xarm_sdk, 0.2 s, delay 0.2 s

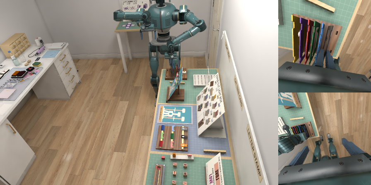R 407 -88 407, 0 0 -100, 0 -100 0, 110. L 409 103 124, -2 0 -100, 0 -100 0, 8. Base. Camera 2141 245 1283, -73 -22 -65, -17 98 -13
right.set_servo_cartesian([407.1, -88.1, 407.3, -180.0, 0.0, -0.1])
right.set_gripper_position(850)
left.set_servo_cartesian([409.0, 102.5, 124.4, 179.8, 1.1, -0.1])
left.set_gripper_position(59)
base.move(0.0, 0.0, 0.0)

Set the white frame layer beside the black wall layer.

right.set_servo_cartesian([407.3, -88.0, 407.0, -180.0, 0.0, -0.1])
left.set_servo_cartesian([420.6, 139.2, 171.2, 180.0, 0.6, -0.1])
left.set_gripper_position(190)
base.move(0.0, -0.2, 0.0)
